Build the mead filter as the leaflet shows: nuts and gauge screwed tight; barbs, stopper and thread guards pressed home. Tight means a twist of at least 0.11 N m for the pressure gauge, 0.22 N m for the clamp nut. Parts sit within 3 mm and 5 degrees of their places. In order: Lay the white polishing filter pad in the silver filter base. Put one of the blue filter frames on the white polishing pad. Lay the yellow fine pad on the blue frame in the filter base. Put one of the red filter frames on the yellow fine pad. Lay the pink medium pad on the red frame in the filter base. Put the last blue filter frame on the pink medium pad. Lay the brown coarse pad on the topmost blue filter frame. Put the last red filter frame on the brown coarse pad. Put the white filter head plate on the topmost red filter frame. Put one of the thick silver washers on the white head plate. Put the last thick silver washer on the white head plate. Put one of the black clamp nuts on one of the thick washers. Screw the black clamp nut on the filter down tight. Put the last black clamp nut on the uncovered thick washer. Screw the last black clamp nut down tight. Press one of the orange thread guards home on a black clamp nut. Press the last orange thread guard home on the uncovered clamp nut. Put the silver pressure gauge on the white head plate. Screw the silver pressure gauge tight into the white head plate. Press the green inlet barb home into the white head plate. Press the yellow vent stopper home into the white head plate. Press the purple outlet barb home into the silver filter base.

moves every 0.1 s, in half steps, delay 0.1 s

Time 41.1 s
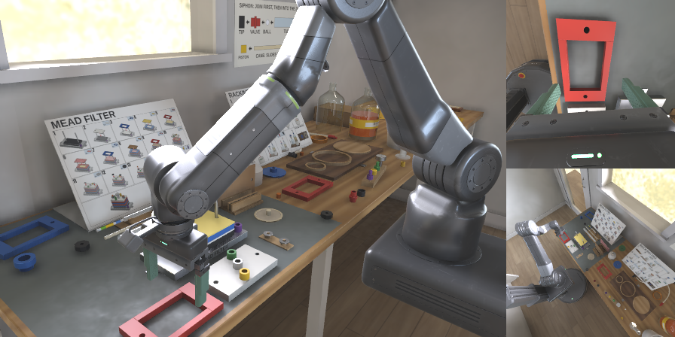C521 R467618394498600503420497560104e528490400

R502516496
hold
hold
hold
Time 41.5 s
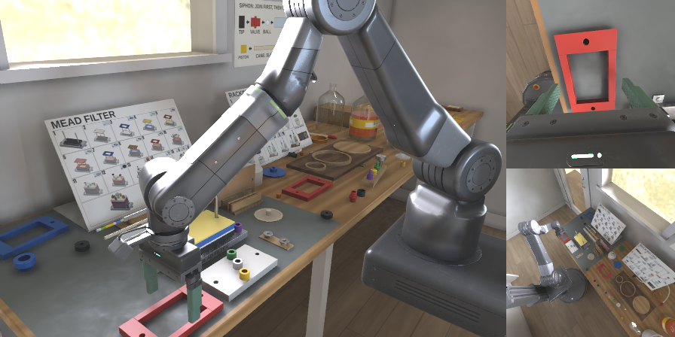C521 R467621393500600500422500563104e527492400

R503510501
R503520501
R503530501
R503532501
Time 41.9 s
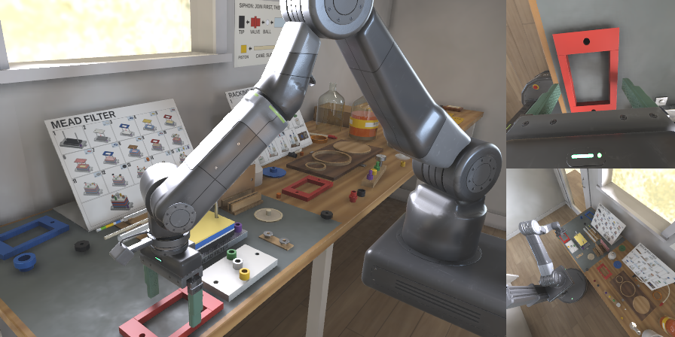C521 R467625393500600500422500563104e525494399

R503526501
R503516501
hold
hold
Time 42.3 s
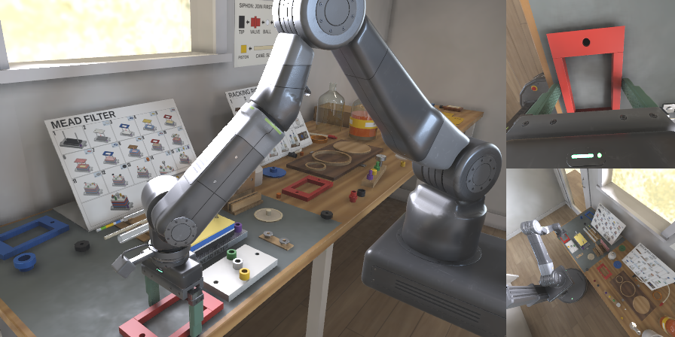C521 R467629393500600500422500563104e523497399

R500498500500500500478
hold
hold
hold
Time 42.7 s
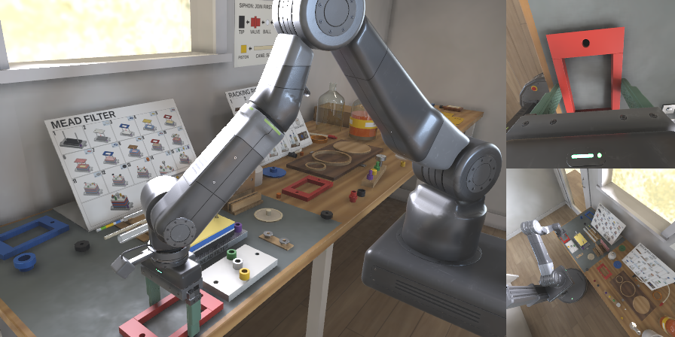C521 R467629393500600500422500563095e523497399

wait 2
R503484501
R502462503
R502430511
R501404522
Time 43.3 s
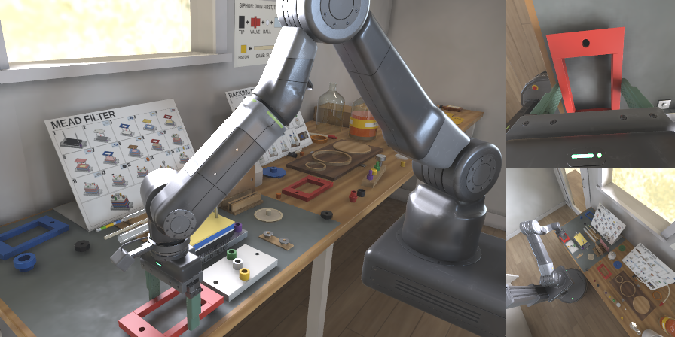C521 R467622394500600500422500563095e526492401

R503390545
R505390564
R506398585
R505410599
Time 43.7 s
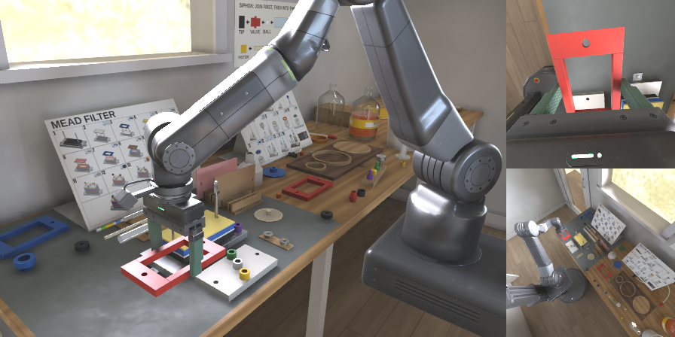C521 R468600406500600500422500563095e537479411

R505424611
R504436618
R506452624
R505466627
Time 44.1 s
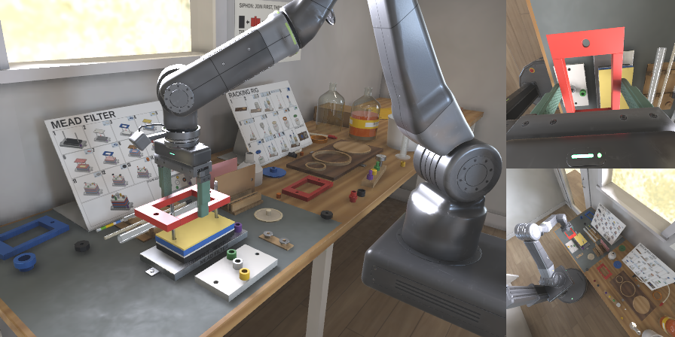C521 R468586431500600500422500563095e543473424

R505488620
R505508604
R504524567
R503526533
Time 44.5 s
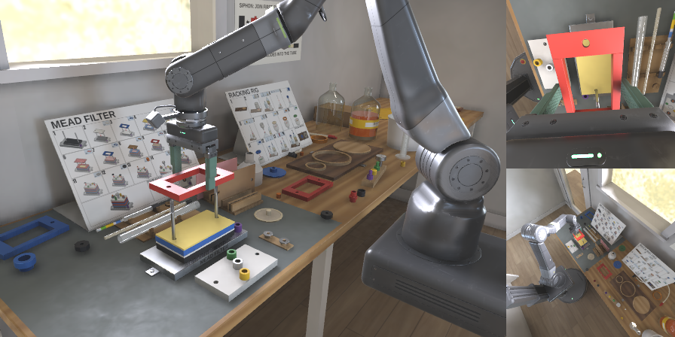C521 R469587452500600500422500563095e542474434

R503518510
hold
hold
hold
hold
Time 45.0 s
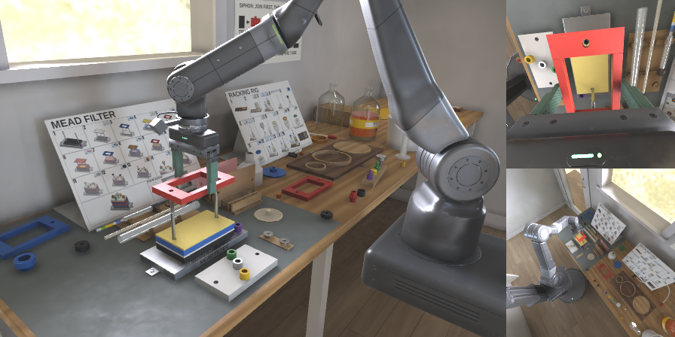C521 R469589454500600500422500563095e540474434

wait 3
R502500499
R503504498
R504506500
R503508501
R503508501
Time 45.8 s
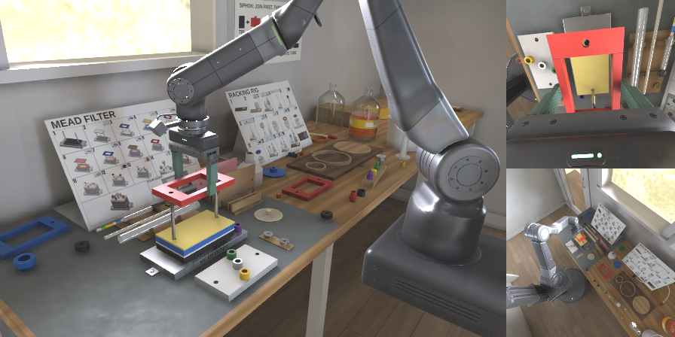C521 R469591453500600500422500563095e539475434

R503506501
hold
hold
hold
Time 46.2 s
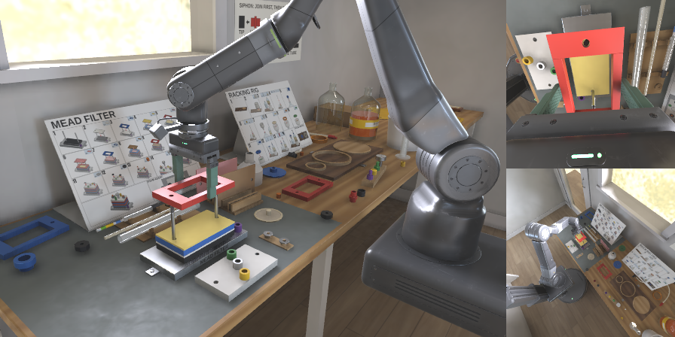C521 R469592453500600500422500563095e539475434

R503512501
R503530501
R503558501
R502576499
R502580499
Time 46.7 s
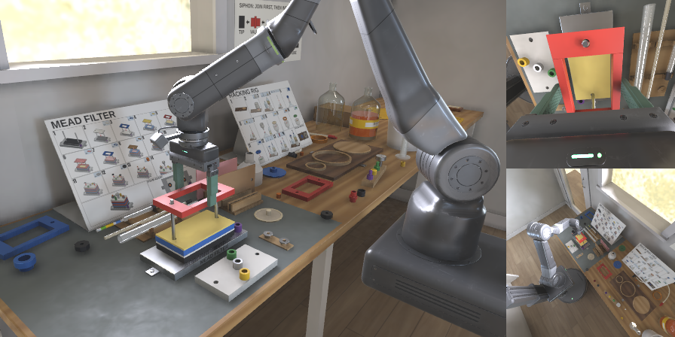C521 R469601454500600500422500563095e532480434

R504568500
R504546500499500503500
R503524501
R503508501
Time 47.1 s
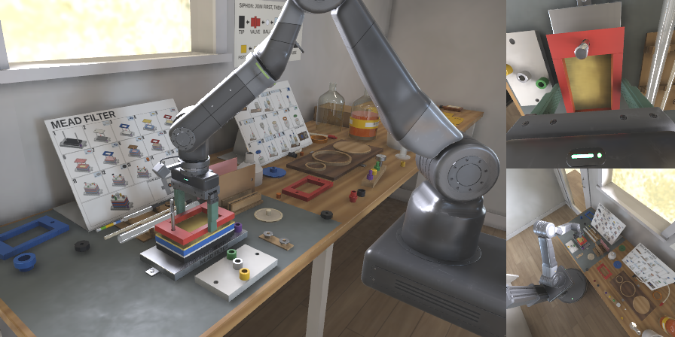C521 R469614453500600500422500563095e527485435

hold
hold
R503498501500500500511
hold
hold
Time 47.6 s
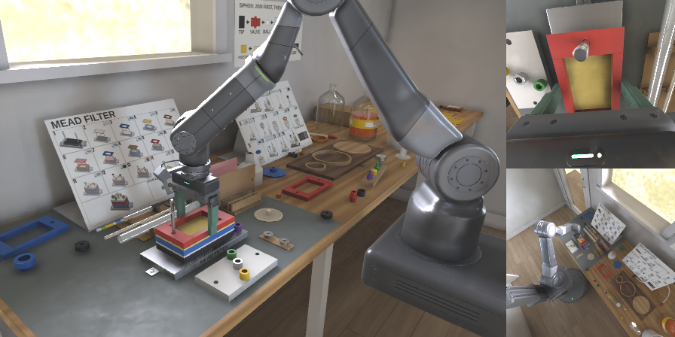C521 R469615453500600500422500563096e526486435

R502498499
hold
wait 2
R503484501
R502468503
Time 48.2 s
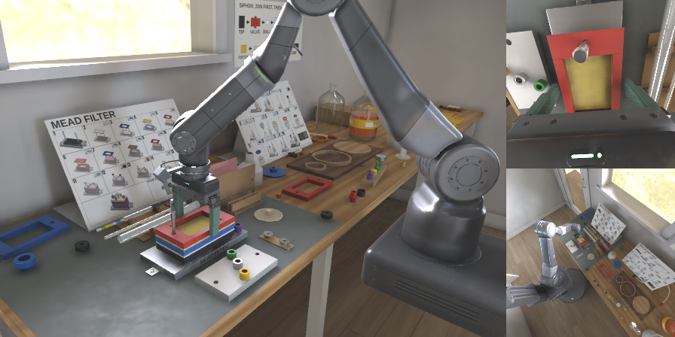C521 R469614453500600500422500563106e527485435

R495454512
R488448528500500500460
R472446558500502500460
R458450587500502500460
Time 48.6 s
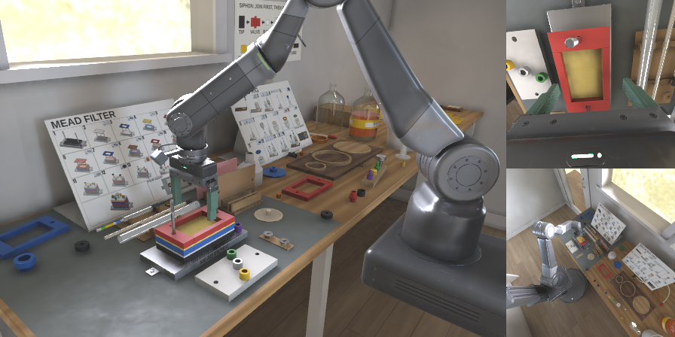C521 R466604460500600500422500563096e530482438

R454458608500502500460
R461462616500504500460
R473464620500506500460
R487468624
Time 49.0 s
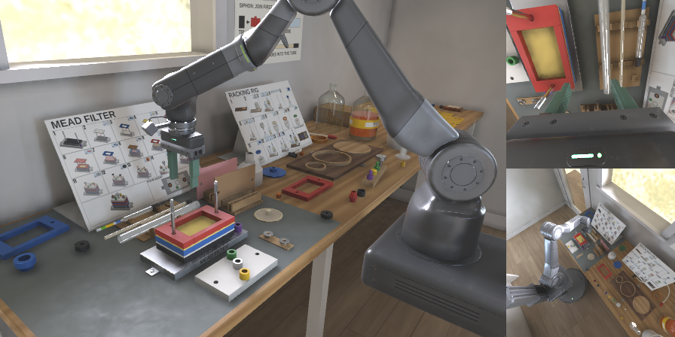C521 R457596484500600499424500565056e527487450

R509472627503504501500
R529478624503506501500
R548484621
R556492615500504500500
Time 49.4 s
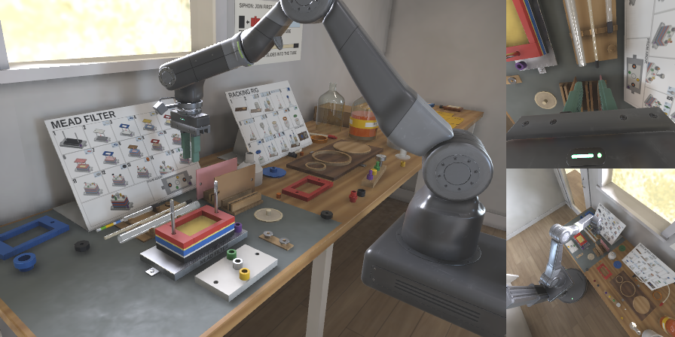C521 R464591513500600500426500568026e529489463

R560504602
R556516583500502500500
R540524553
R521524527
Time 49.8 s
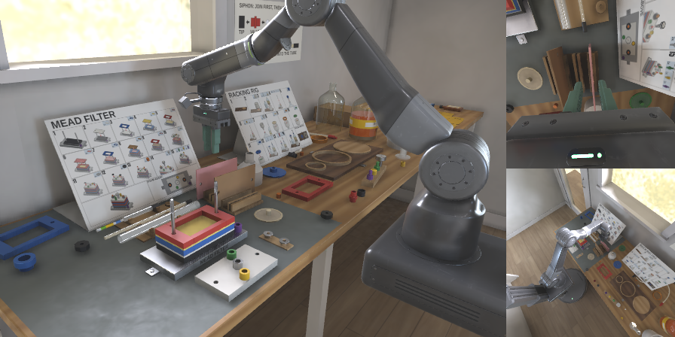C521 R473594528500600499427500569026e533491473

R507516508
hold
hold
hold
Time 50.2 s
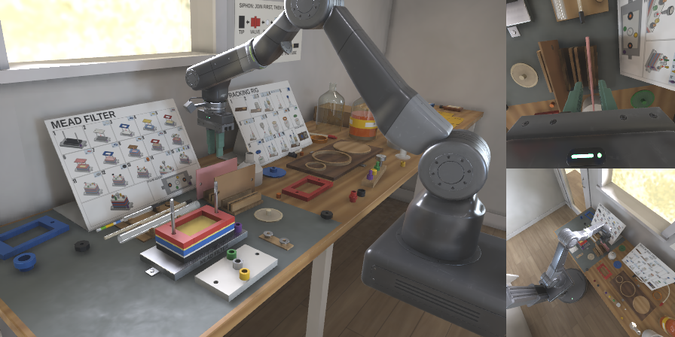C521 R474596529500600500427500569026e532492474

R502498499
hold
R503502501
R507512505
R509526507
R507538505
R506542503
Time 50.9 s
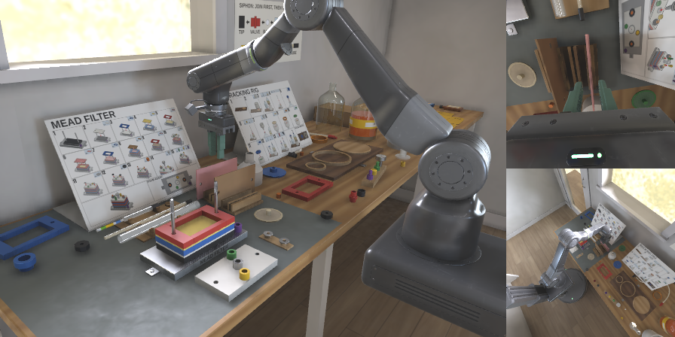C521 R475600530500600500427500569026e531494475

R505540501
R503532501
R500520500
R502510499
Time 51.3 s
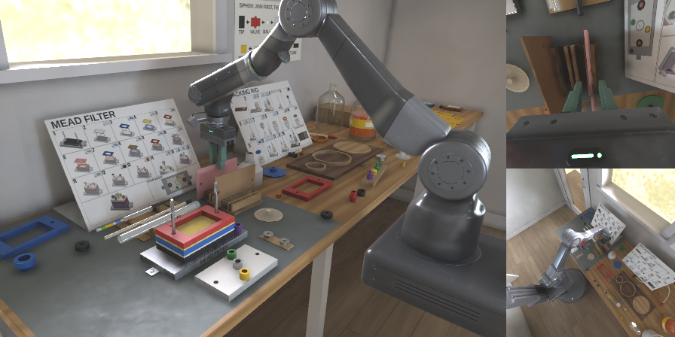C521 R475608531500600500427500569026e529497477

hold
hold
R502498499500500500474
hold
hold
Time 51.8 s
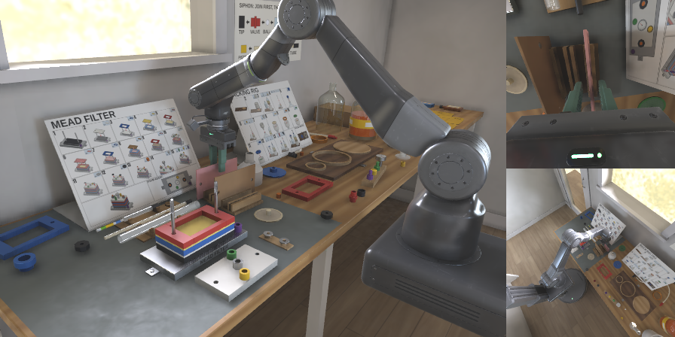C521 R475609531500600500427500569026e529497477

hold
hold
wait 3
R502486499
R502468499
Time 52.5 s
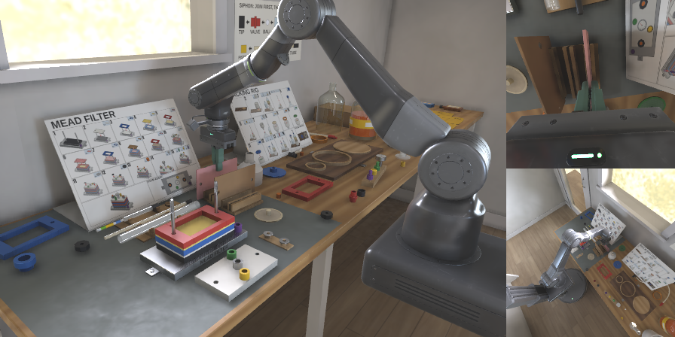C521 R475609531500600500427500569003e529497477

R502446499
R500430500
R500410500
R502400499501500502500
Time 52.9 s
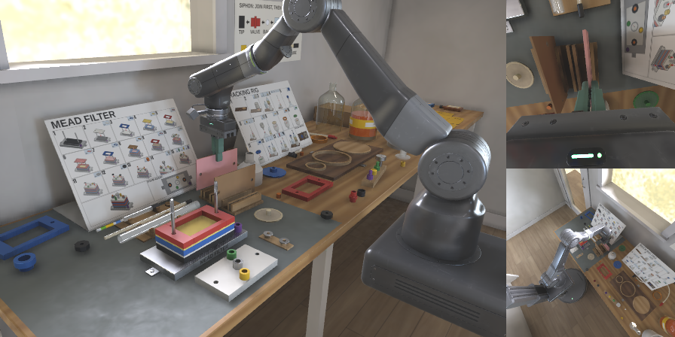C521 R475597531500600500427500569003e534491474

R501410497506500506500
R499432494509498511500
R500450477512492509500
R505460458517482502500
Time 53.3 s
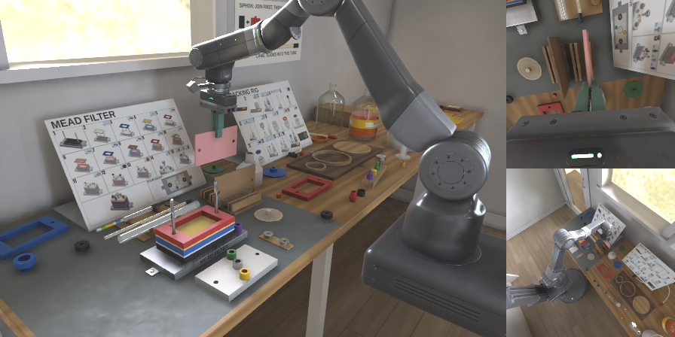C521 R475580530495600504427493568003e541482468

R509472432526466480500
R514482417534450459500
R515490419544442444500
R516492428550438438500
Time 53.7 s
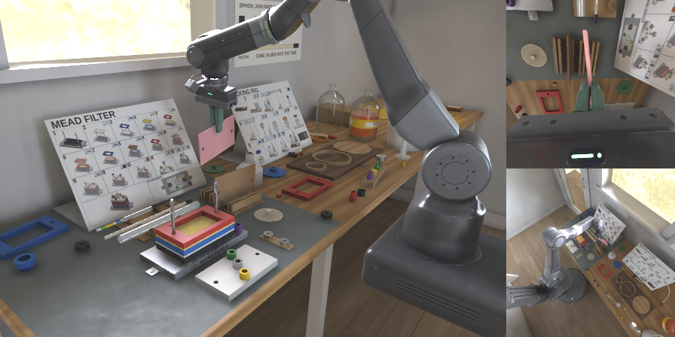C521 R477575514513594530407500537003e540477454

R514494436551436437500
R511494440553434436500
R509494444553434436500
R503494442554434438500
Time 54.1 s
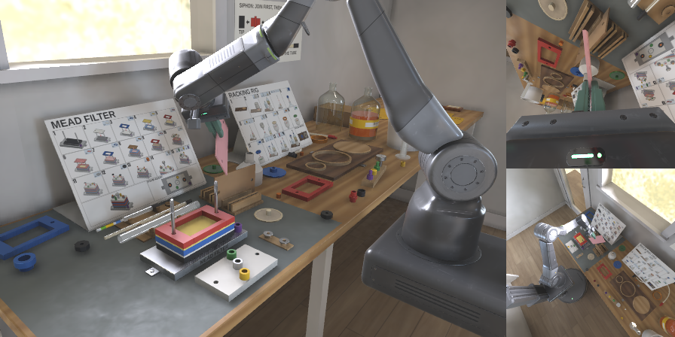C521 R479574502526569567406533502003e533480439

R501496442555434440500
R496496438553434441500
R494498434553432444500
R492502431552428446500
